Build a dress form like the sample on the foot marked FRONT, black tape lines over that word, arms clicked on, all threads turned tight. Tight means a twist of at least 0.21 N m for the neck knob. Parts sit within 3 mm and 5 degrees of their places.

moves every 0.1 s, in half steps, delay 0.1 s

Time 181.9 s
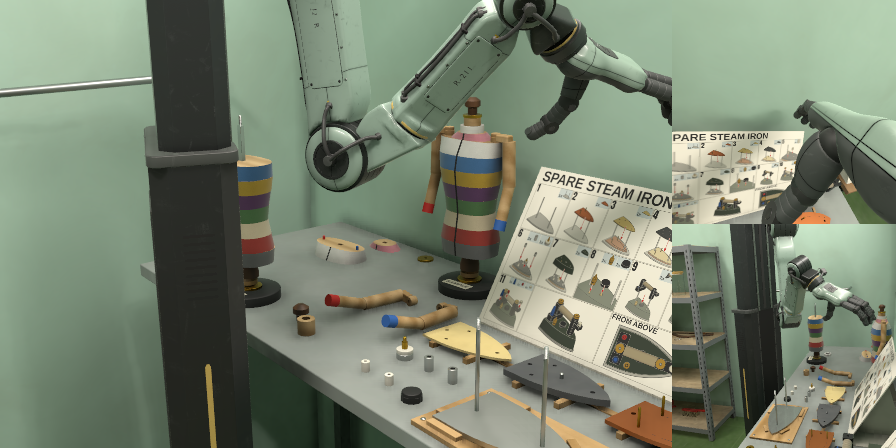C516 R595552558508594532599490505115t519456626i527655626m505655627r483656622e503558564

hold
hold
hold
R500502500 B500500500
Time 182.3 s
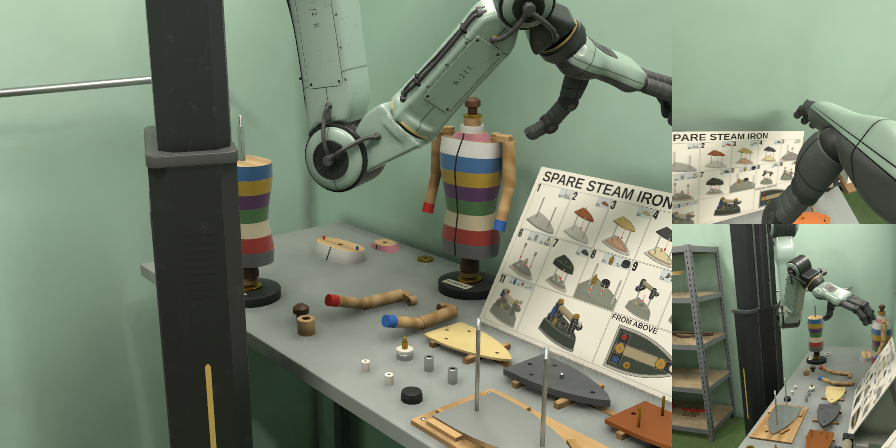C516 R595552557508594532599490504115t519456626i527655626m505655627r483656622e503558564

R500512500e500512500
R500526500e500528500
R500536500e502538499
R500534500e502536499
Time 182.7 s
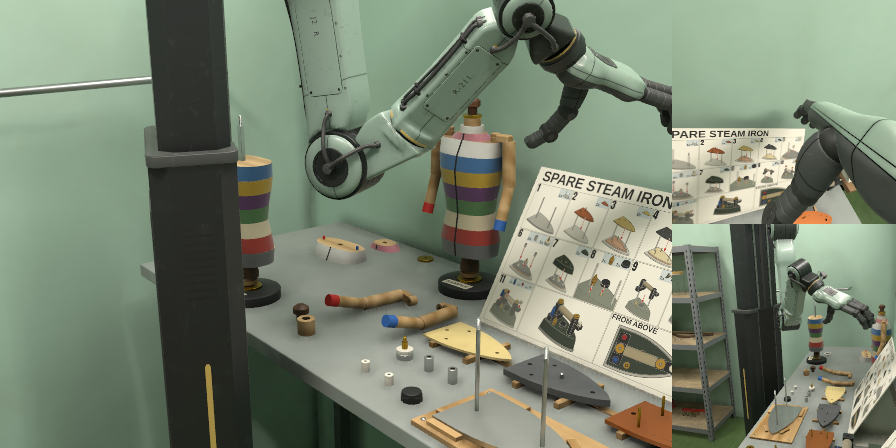C516 R595558557508594532599490504115t519456626i527655626m505655627r483656622e503563564

R500522500e502524499
hold
hold
hold
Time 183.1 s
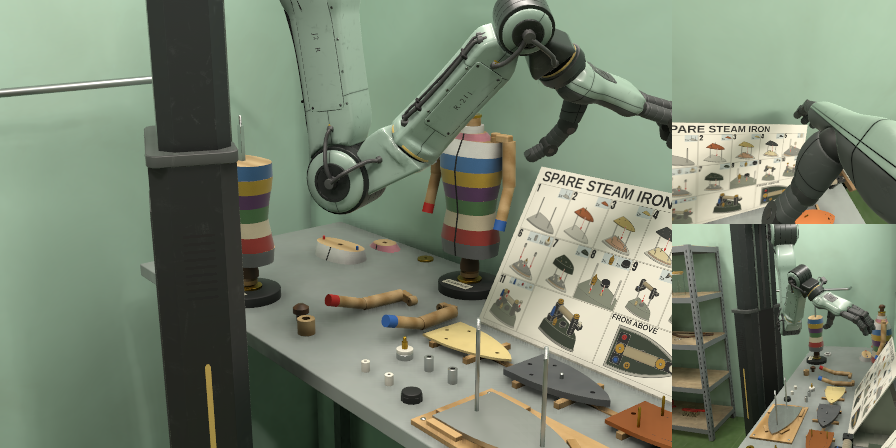C516 R595560557508594532599490504115t519456626i527655626m505655627r483656622e503566564

hold
R489504534502488500500t500502501i500499501m500499501r500498502
R477506568502474500500t500505504i500495505m500495505r500495505
R465504582502466499500t500507508i500492508m500492508r500492508
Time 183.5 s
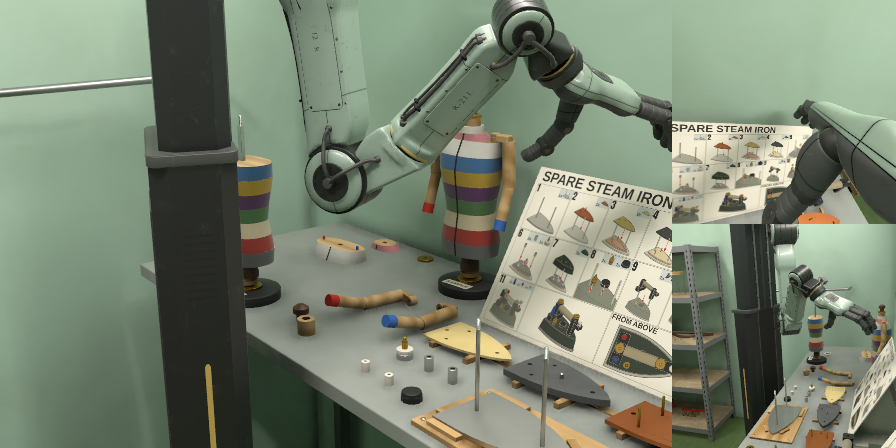C516 R592560567504594534598490517115t519460628i527652629m505652630r484653626e501566565

R458504584502464499500t500505505i500496505m500495505r500495505
R453504583502462500500t500504504i500495504m500495504r500494505
R450502578502460500500t500504503i500498500m500499500
R447504573502462500500t500510506i500493503m500497501
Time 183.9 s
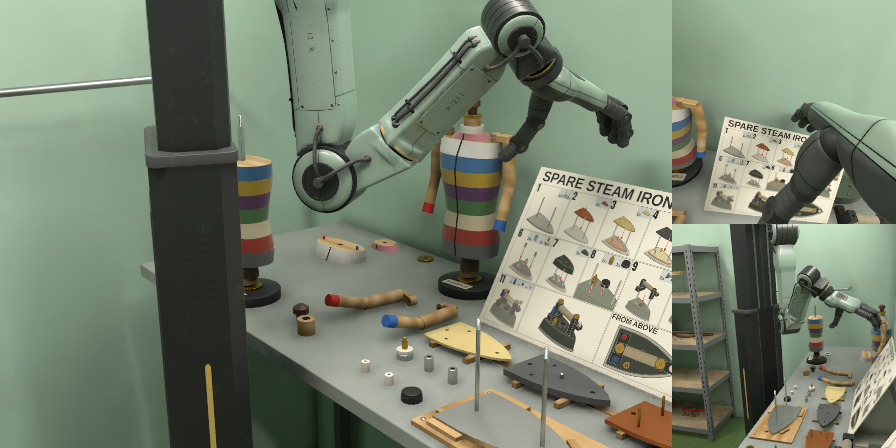C516 R582561583495594534590490541115t519465634i527646634m505647635r484647632e497566568

R445504573502462500500t500501501i500498502m500498502
R441502572502462500500t500502501i501500500m500499500
R438502569502462500500t501510505i500495502m500496501
R438504567502462500500t500498500i500500501m500500501
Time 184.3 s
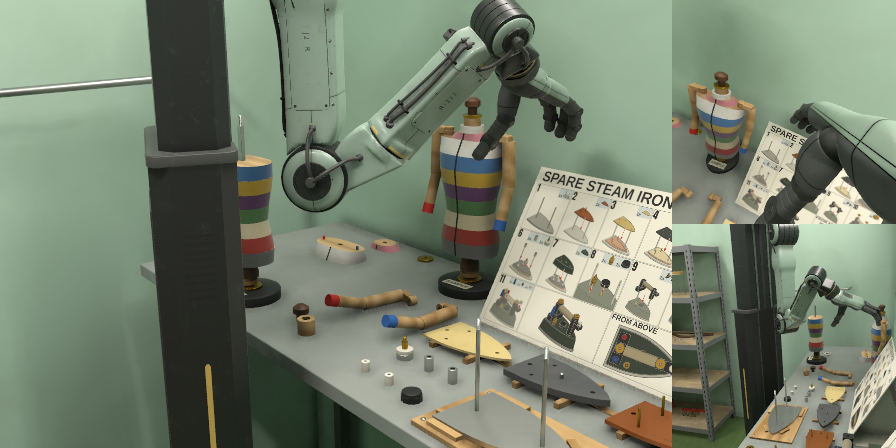C516 R567562601485594530572490568115t520474639i527642636m505644636r484646632e492566569

R436504567502462500500t500501501i500499501m500500501
R436502567502462500500t500508504i500495503m500497502
R434502566501462502500t500498498i500501499m501500500
R430502565502462500500t500493496i500504499m500501500
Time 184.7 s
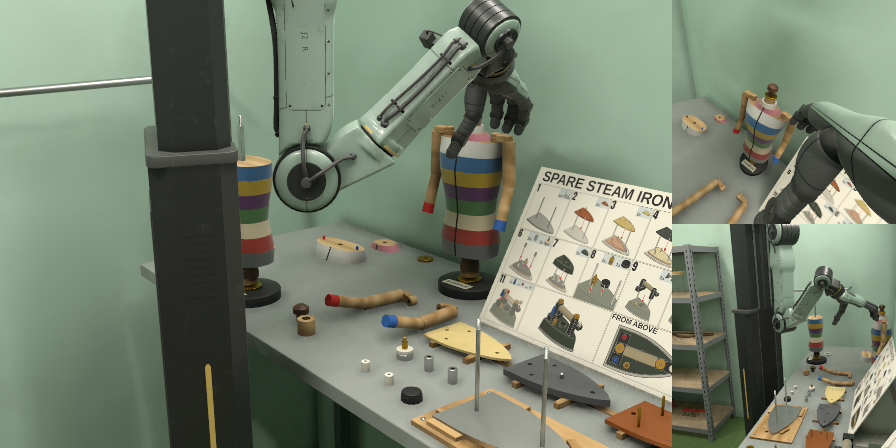C516 R554563614477594525553490584115t520477641i527640638m505643637r484646632e488566568

R431502563502462500500i500505498
R429502563502462500500
R429502563502462500500
R427504562502462500500
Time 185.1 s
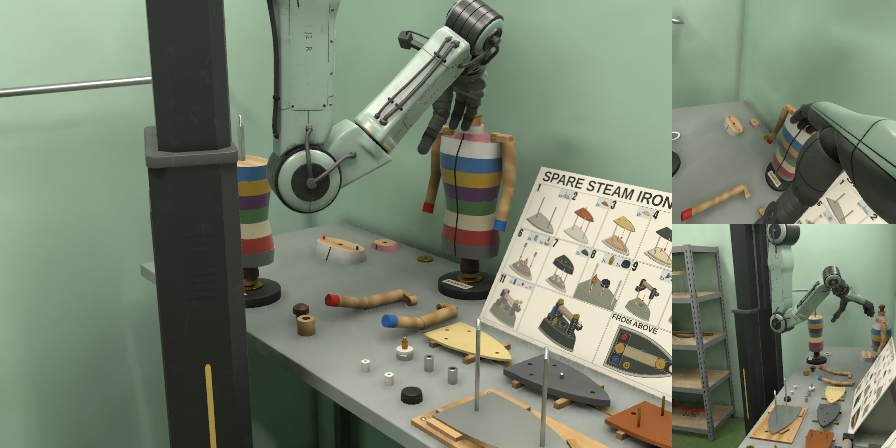C516 R538564627472594517526491596115t520467636i527645636m505645637r484646632e487566566

R425504562502464499500
R425502560502464499500
R424502557502464500500
R424504557502466500500
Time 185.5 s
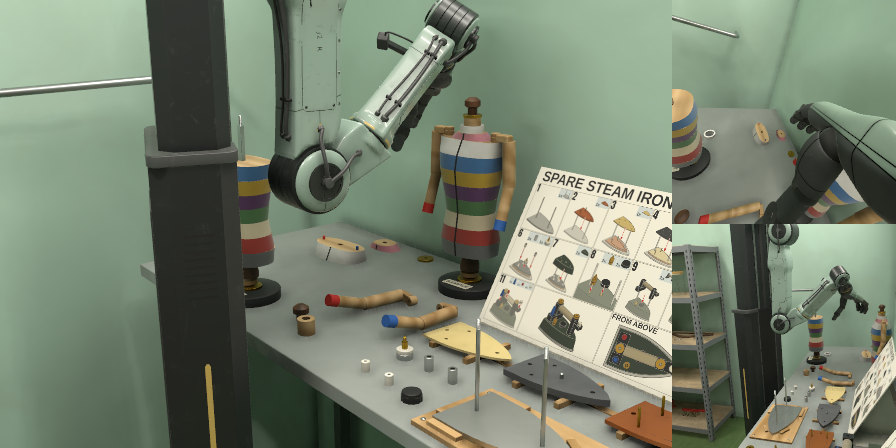C516 R522565640469595508498491600115t520467636i527645636m505645637r484646632e490566565

R424504557502466500500
R422504557502466499500
R418504556502468499500
R416506555502470499500
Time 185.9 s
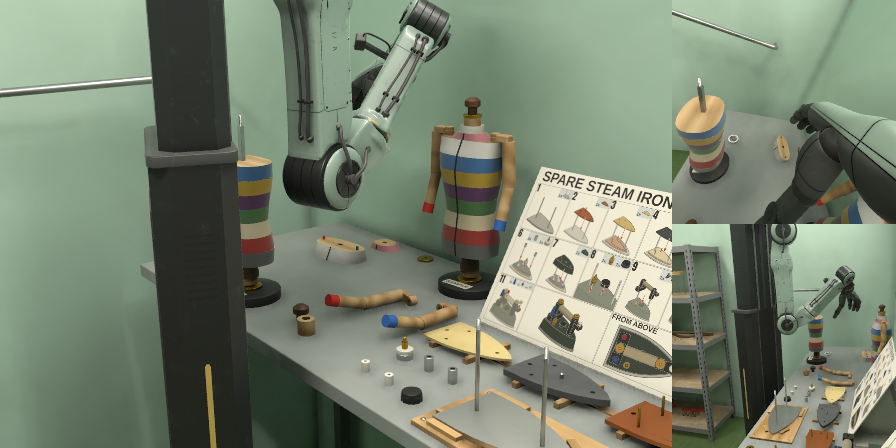C516 R502566654471596498469492595115t520467636i527645636m505645637r484646632e495566569

R414512555502472499500
R416524555504476499500
R426544556505484495500
R449562557504492491500
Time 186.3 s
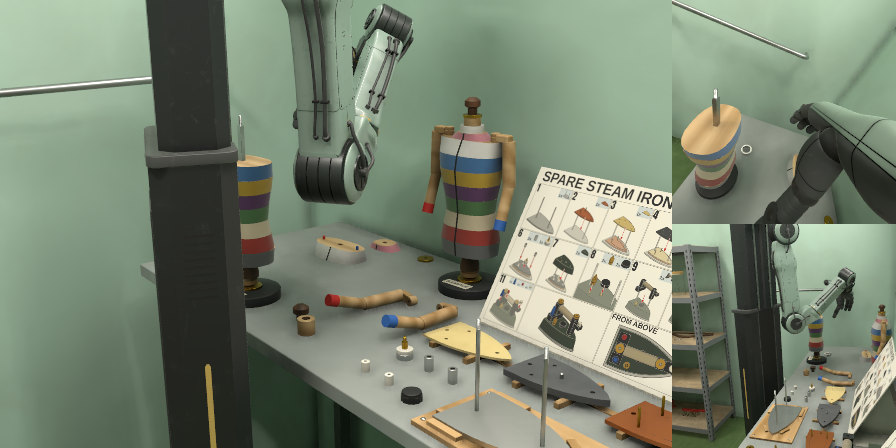C516 R485574666476597494453494588115t520467636i527645636m505645637r484646632e497566575

R481578559505498489500
R505586561507500489500
R517586564506498491500
R522584567505494489500
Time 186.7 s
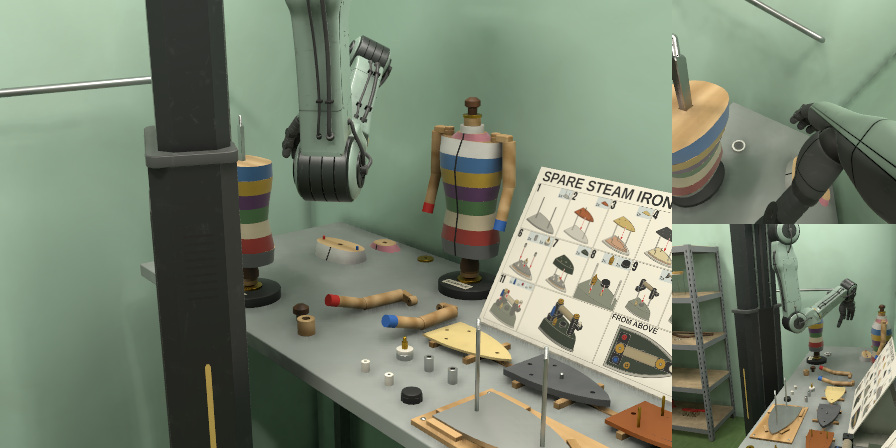C516 R487592680484599495451496587115t520467636i527645636m505645637r484646632e497566578

R522582569505492489500
R521580571507490489500
R523580572507488489500
R524580570507488489500
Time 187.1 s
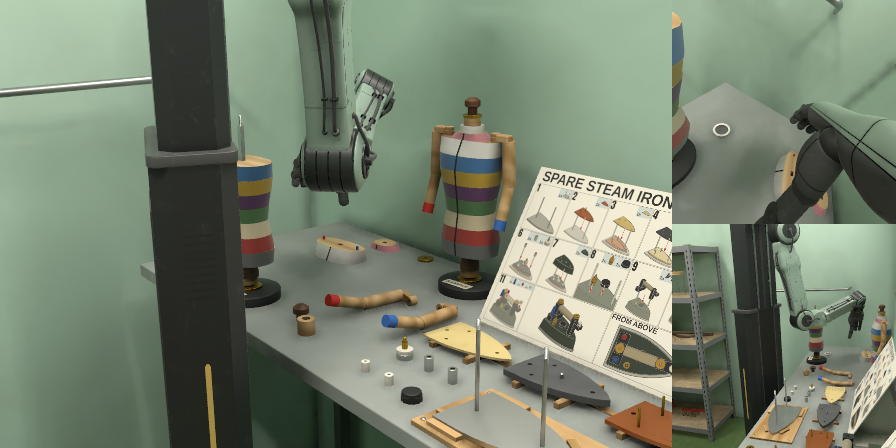C516 R492611695492600496443498582115t520467636i527645636m505645637r484646632e500564590

R522578567507490489500
R521576563506490491500
R519572558506490491500
R517564548506492493500
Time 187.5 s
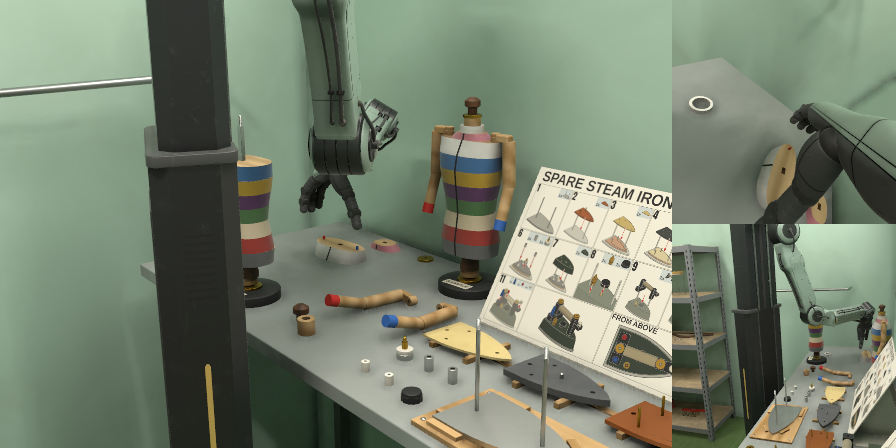C516 R496626707497600498436500577115t520467636i527645636m505645637r484646632e503560604

R513552532503494495500
R508536516503496497500
R502516507
R501504502
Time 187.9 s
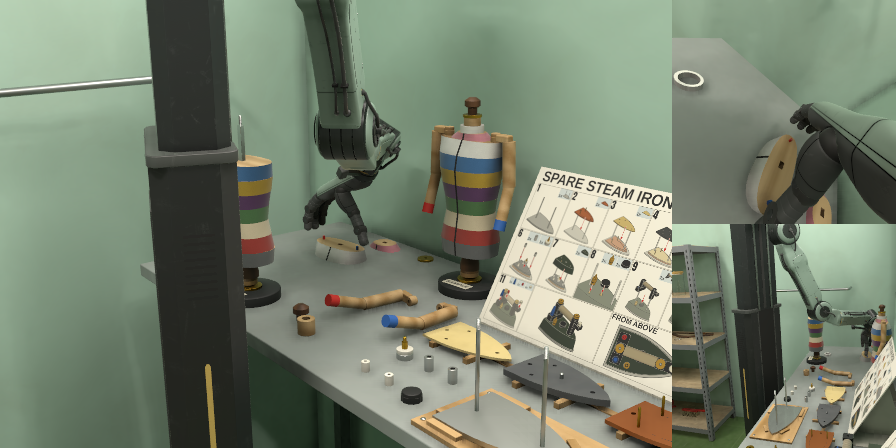C516 R498634712500600499434500575115t520467636i527645636m505645637r484646632e504557611

hold
hold
hold
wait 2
R506508500
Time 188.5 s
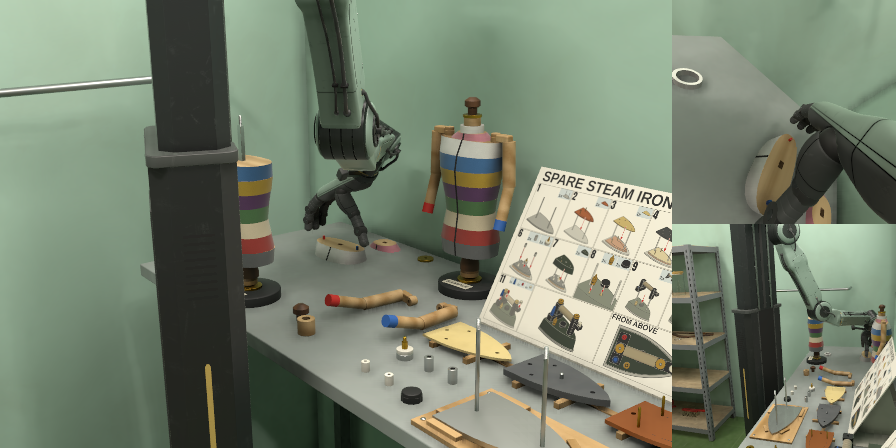C516 R498634712500600500434500575115t520467636i527645636m505645637r484646632e504557611

R510518500500502498500
R508524502
R502526500
R500522500
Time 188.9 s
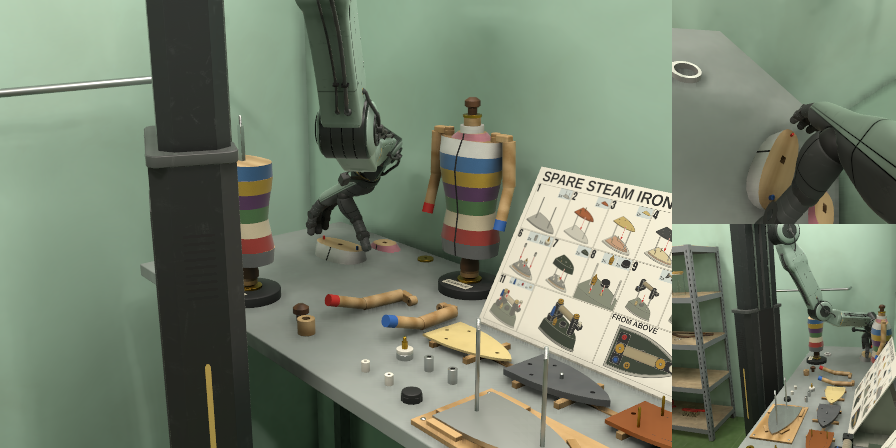C516 R499638712501600500435500576115t520467636i527645636m505645637r484646632e505556612

R500518500
hold
hold
hold
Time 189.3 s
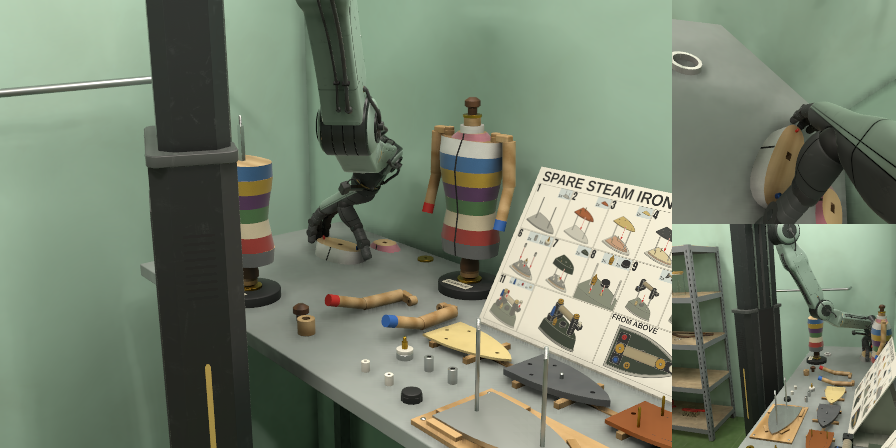C516 R499641712501600500435500576115t520467636i527645636m505645637r484646632e505556613

hold
Rt500504502i500497503m500497503r500497503
Rt500506503i500495504m500496504r500495504
Ri500495504m500495504r500495504
Ri500494504m500495504r500495504
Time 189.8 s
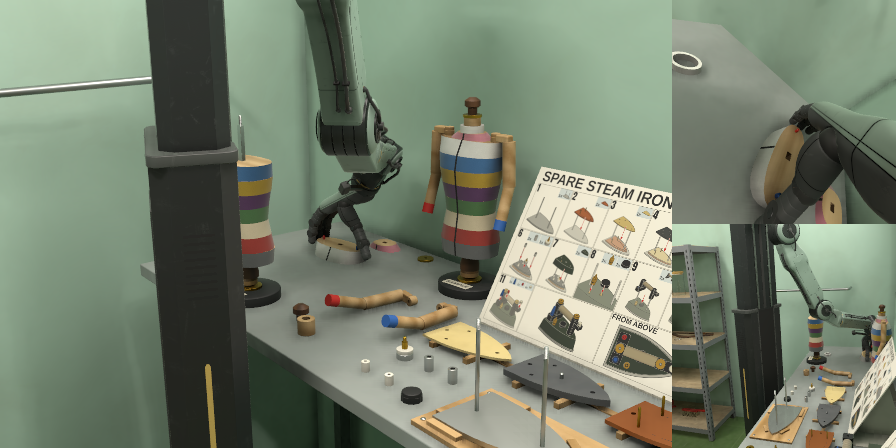C516 R499641712501600500435500576115t520471638i527641639m505642640r484642635e505556613

Ri500495504m500495504r500495504
Rt500501501i500495504m500495504r500495504
Rt500502501i500494503m500494503r500494504
Rt500504502i500498500m500494503r500494503
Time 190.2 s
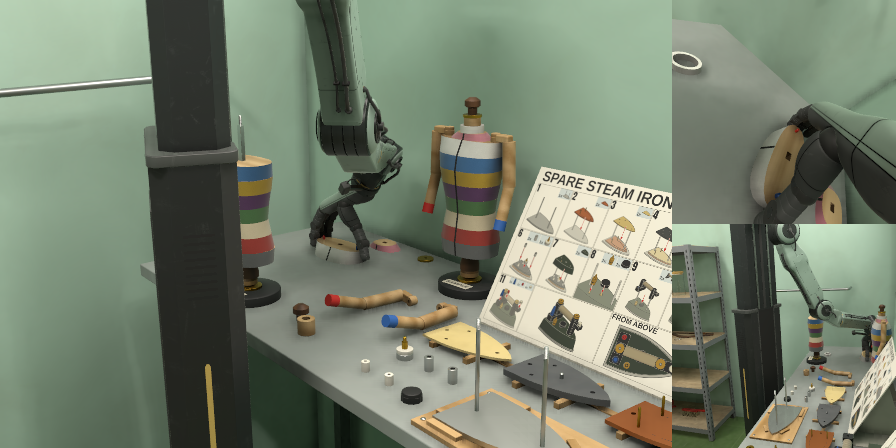C516 R499641712501600500435500576115t520474640i527636644m505635645r484636640e505556613

Rt500504502m500494503r500493503
Rt500499500i500501500m501500500
Rt500505502i500496502m500498500
Rt500512504i500492503m500495500
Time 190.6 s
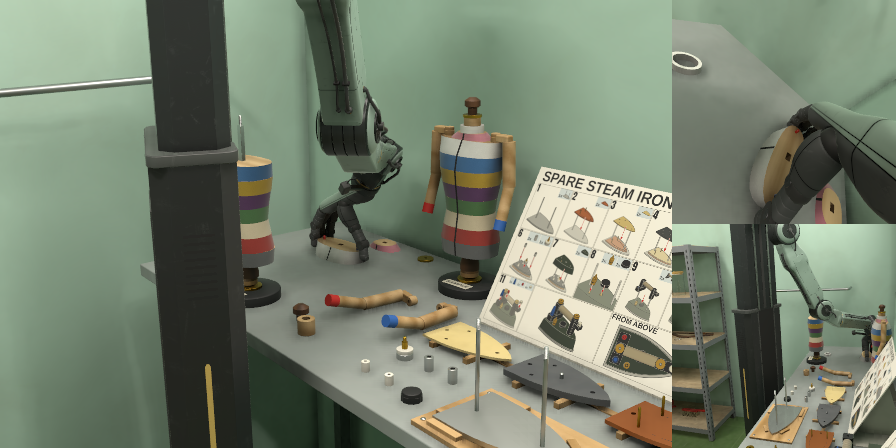C516 R499641712501600500435500576115t520475641i527635644m505633647r484629644e505556613

Rt500519506i500489504m500493501
Rt500516504m500492501
Rt499514503i499489503m501491501
Rt499512503i499488504
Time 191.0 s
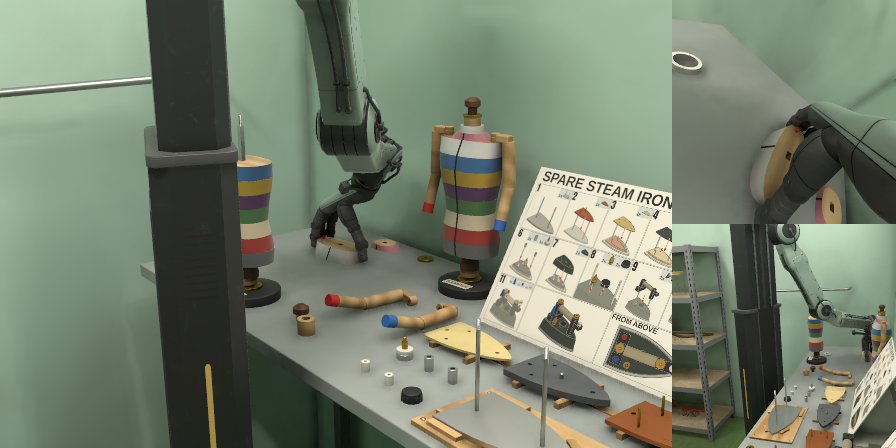C516 R500641712501600500435501576115t521481643i528634644m504634646r484628644e505556613

Rt498510502i498487504m501489502
R500502500501500502500
hold
hold
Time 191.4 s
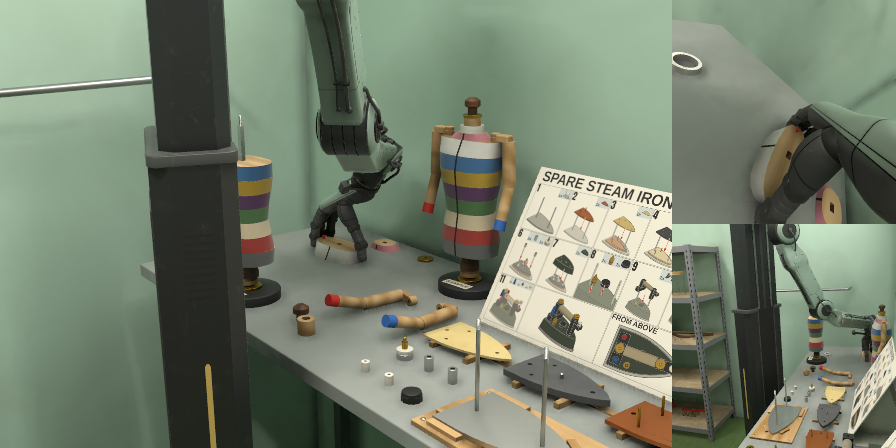C516 R500641712501600500435501576115t521482644i528634644m504634646r484628644e505555614

R498468500
R498436500
R500428500t497509502i499486505m502488502
R500442498
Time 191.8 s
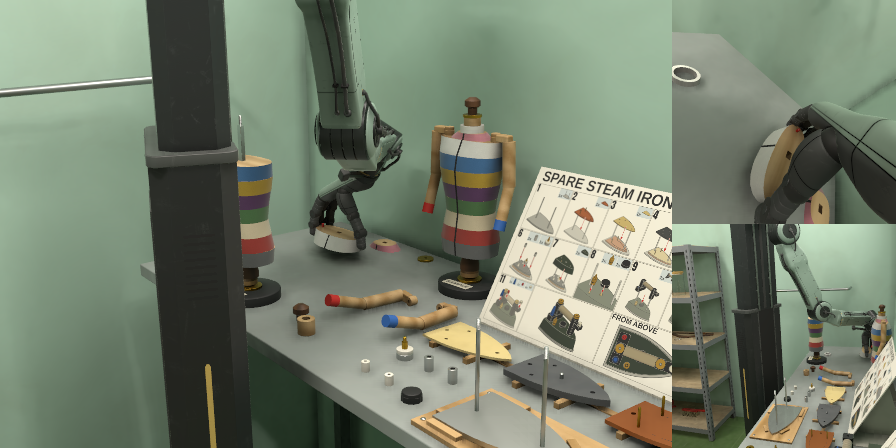C516 R499629712500600500435500576115t520481644i528634644m504634646r484628644e504557610

R502466500
R501488502
hold
hold
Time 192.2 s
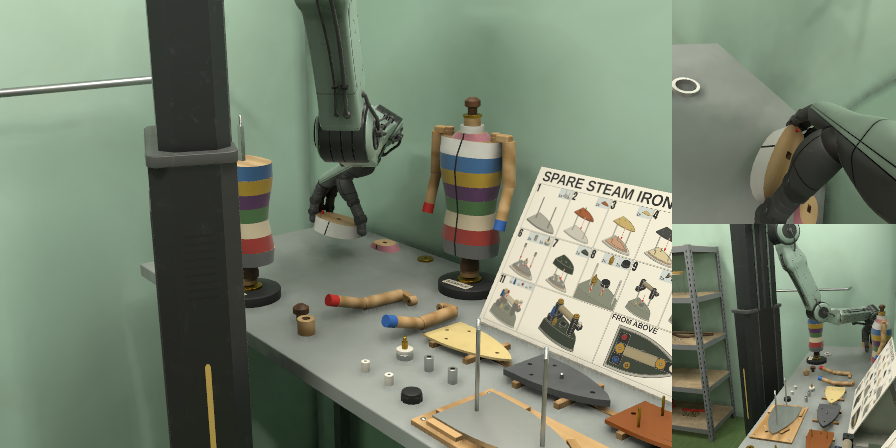C516 R499626712500600500435500576115t520481644i528634644m505634646r484628644e504558609

hold
R500488500e500490500
R500472500t497509501i497486504m503488502e500472500
R500458500e500460500
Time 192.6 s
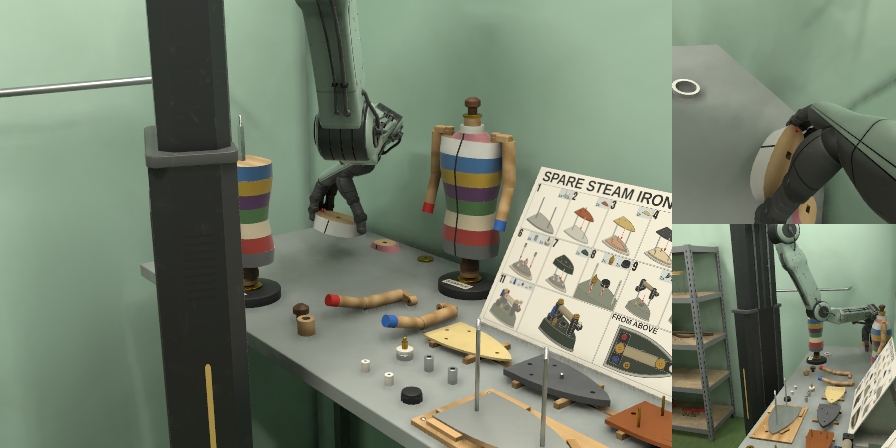C516 R499622712500600500435500576115t520481643i528634644m505634646r484628644e504555609

R500450500e500458500
R500450500e500460500
R500456500e500460500
R500464498e500460500
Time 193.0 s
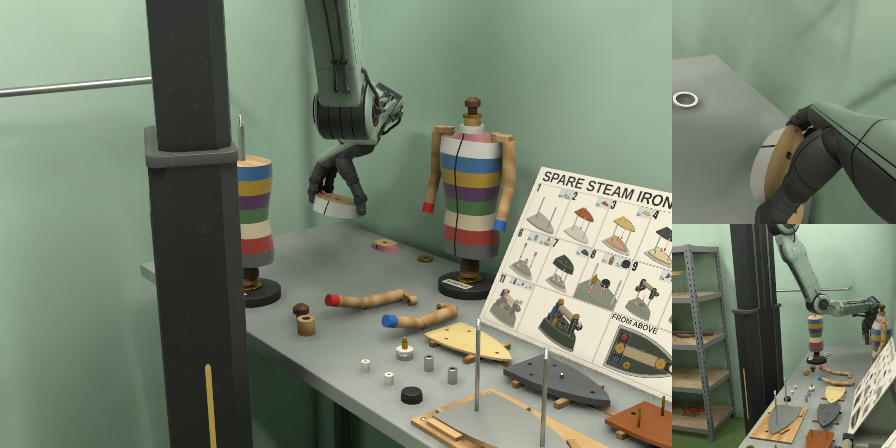C516 R499612712500600500435500576115t520481643i528634644m505634646r484628644e504546609

R500478498e500464500
R500492500
hold
Rt497507501m502488502
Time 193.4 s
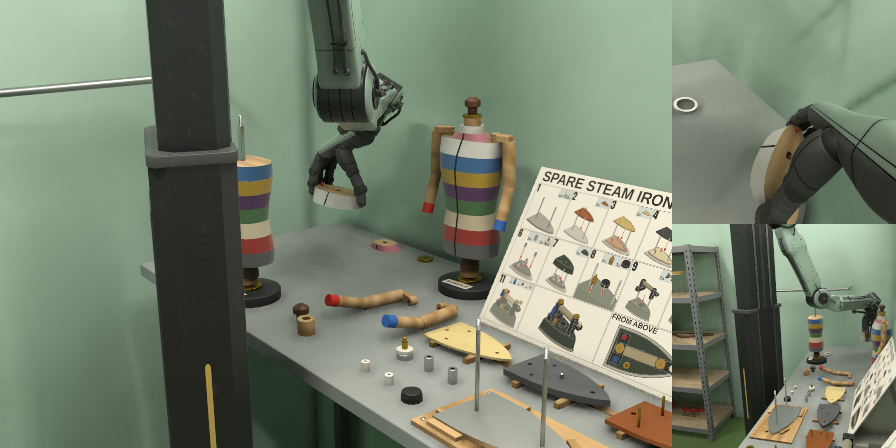C516 R499610712500600500435500576115t520481643i528634644m505634646r484628644e504541609

hold
hold
R487476478
R474452456
R466438444500502500500
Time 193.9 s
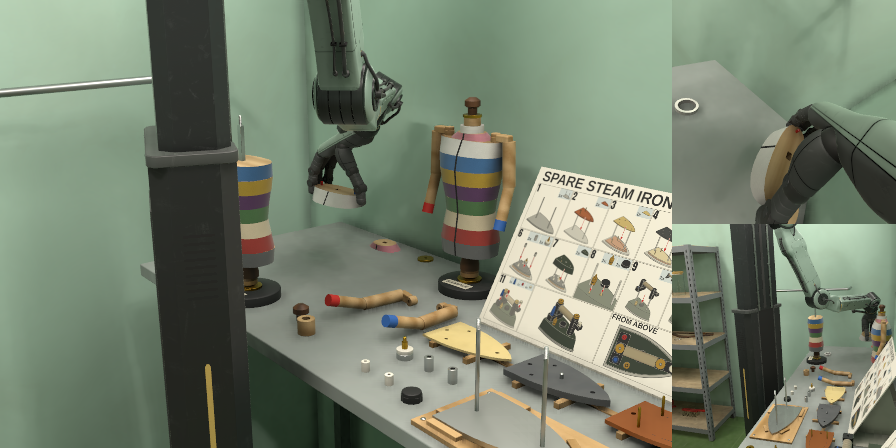C516 R497607709500600500435500576115t519480643i528633644m505633646r484628644e502544604

R462432439t499508502m502488502
R460430438498502500500
R462432439
R464432439
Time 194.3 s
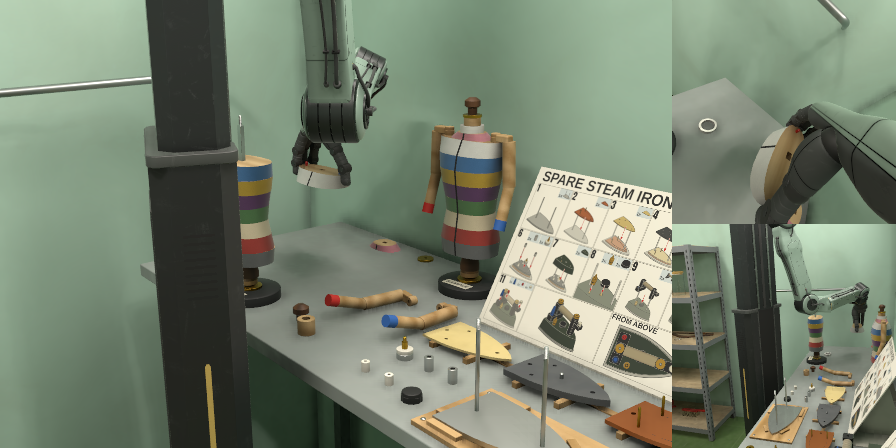C516 R489592696501600501436500577115t520480643i528633644m505633646r484628644e498548590

R462432439498502501500
R462430439
R462430437
R460430438498502500500
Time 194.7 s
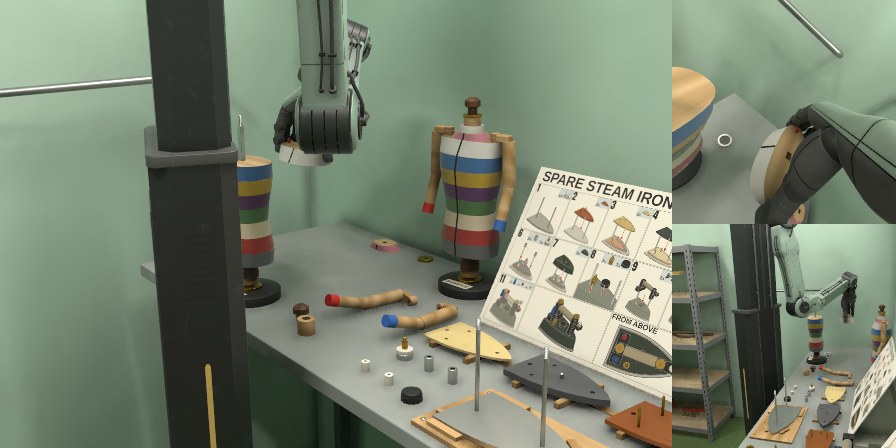C516 R479574681500600501437500577115t520480643i528633644m505633646r484628644e496549581

R462432439
R462432439
R462432439498500501500
R464436446498502501500
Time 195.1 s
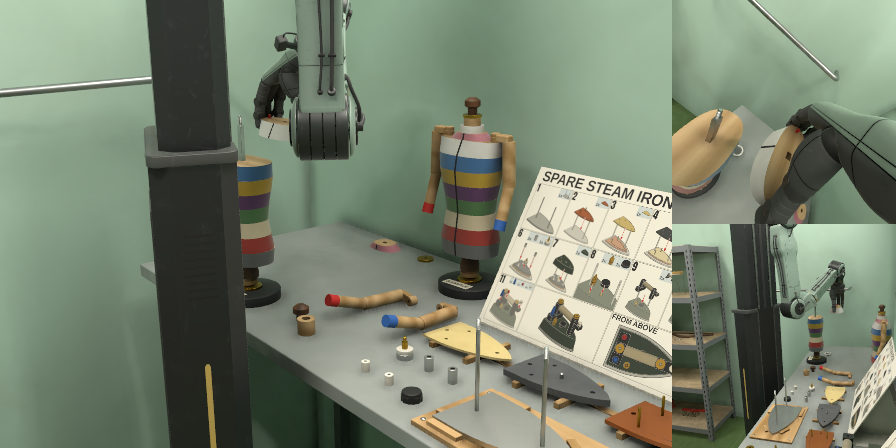C516 R471559668501600501438500578115t520480643i528633644m505633646r484628644e495550575

R470446453
R478460464
R484470473
R491484485
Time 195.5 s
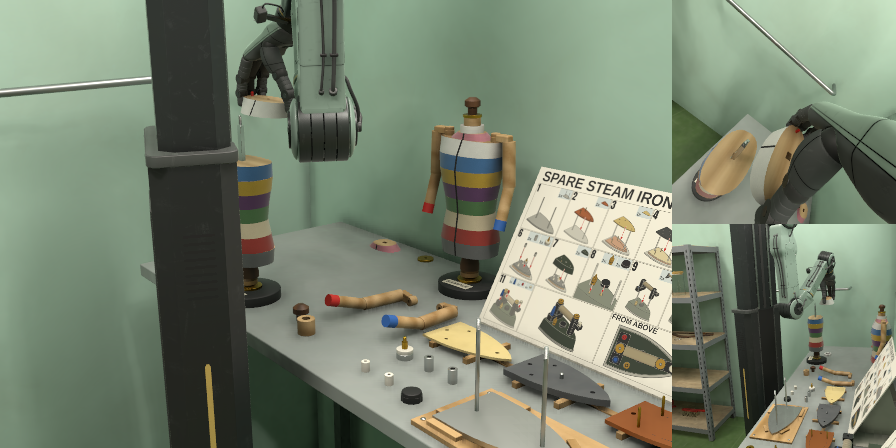C516 R466551660501600501438500579115t520480643i528633644m505633646r484628644e494550575

R497494495
hold
Ri496487504
hold
hold
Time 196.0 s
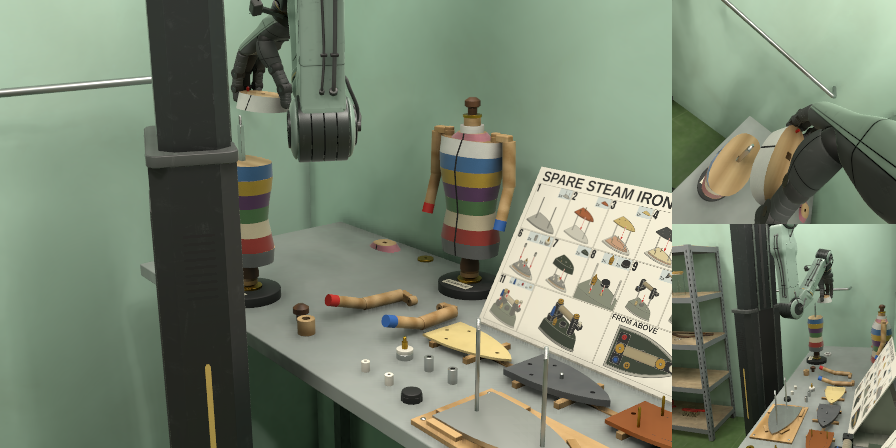C516 R465549659501600500438501579115t520480643i527633644m505633646r484628644e494550575

hold
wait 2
R481498485
R462500470502498499500
R457500465
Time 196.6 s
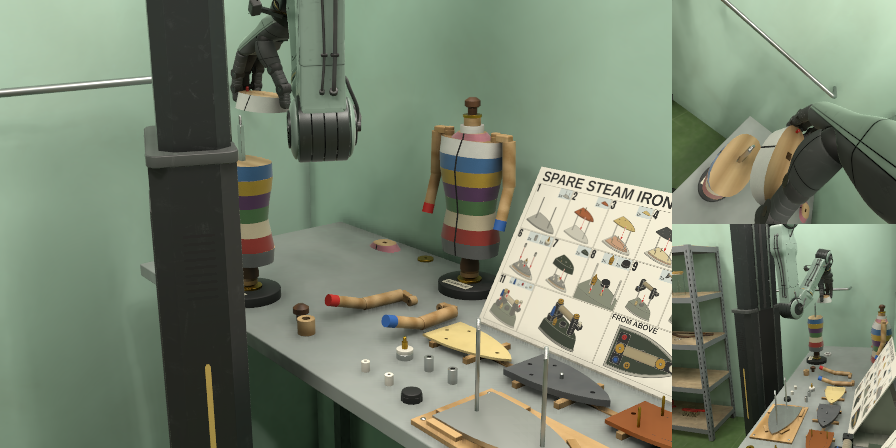C516 R461550656501600500438500578115t520480643i527633644m505633646r484628644e494550573

R463500468502498499500
R471502476
R481504485500498500500
R491502494
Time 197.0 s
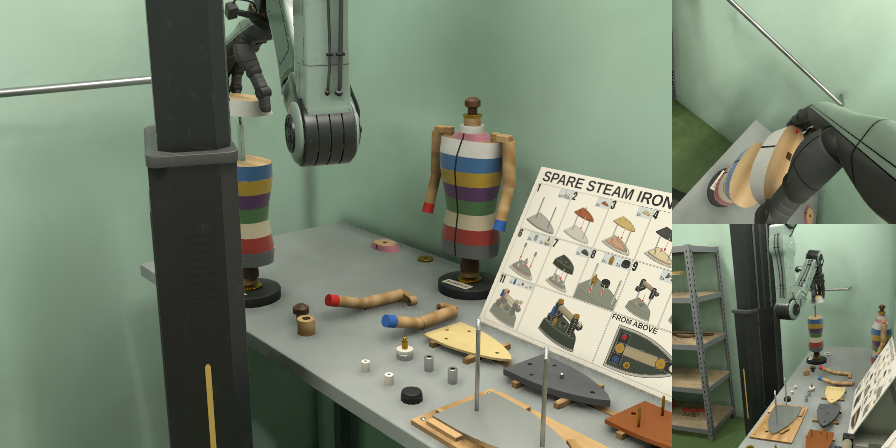C516 R454550650502600502437500578115t520480643i527633644m505633646r484628644e495550568

R497500497
hold
hold
R502500500
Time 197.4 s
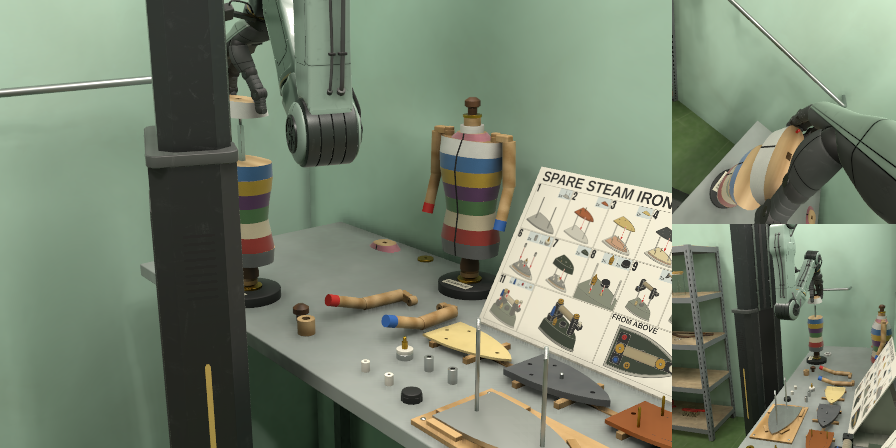C516 R454550650502600501437500577115t520480643i527633644m505633646r484628644e495550568

R502504500
R500508500
R498510500
R500508500t497509502i498486504
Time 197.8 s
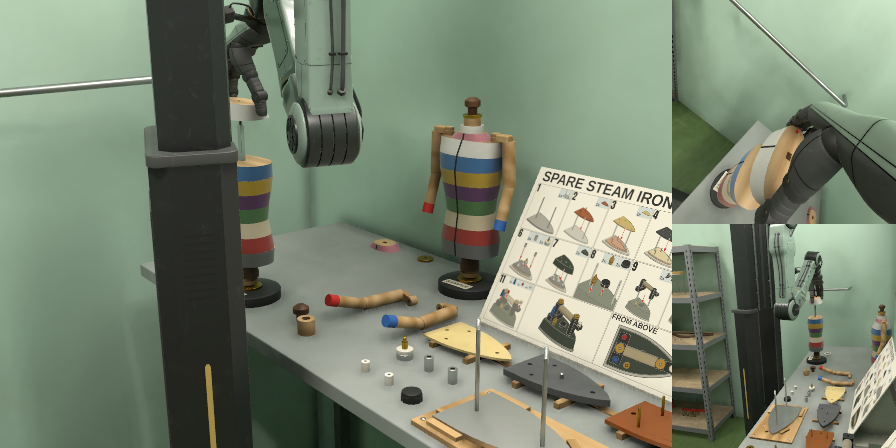C516 R454552650502600501437500577115t520480643i527633644m505633646r484628644e495550567

R500508500
R500510500
R500510500
R500510500
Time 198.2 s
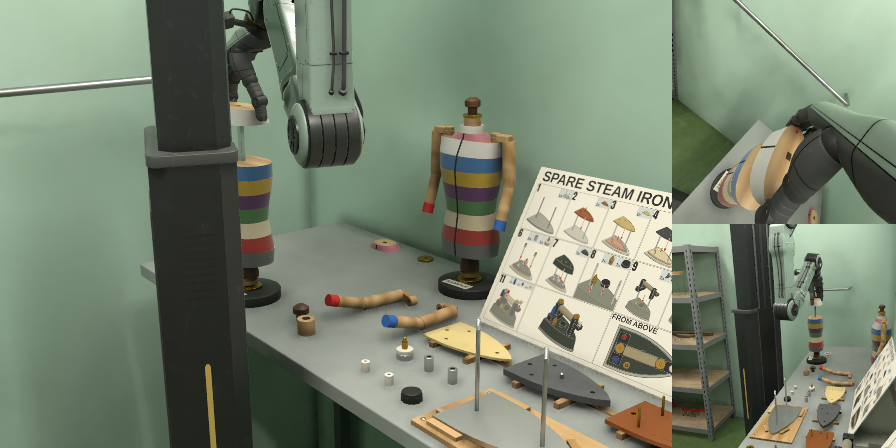C516 R454554650502600501437500577115t520480643i527632644m505633646r484628644e496550565

R500510498
R500508500
R500508500
R500508500
